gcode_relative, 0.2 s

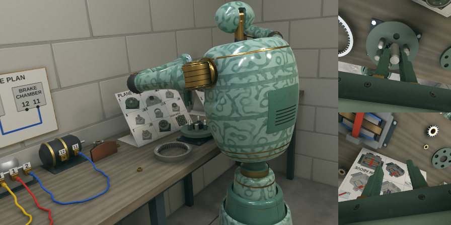R 541 -513 331, -1 -1 -100, -82 57 1, 46. L 377 65 184, 0 -1 -100, 32 -95 1, 19. Base. Camera -778 899 557, 82 -50 -28, -54 -83 -9

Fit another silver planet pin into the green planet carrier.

T1 G91 G1 X0.0 Y-0.3 Z-0.1
T2 G91 G1 X-1.5 Y-10.1 Z-12.8 A0.1 B0.1 C-2.3 S0.0
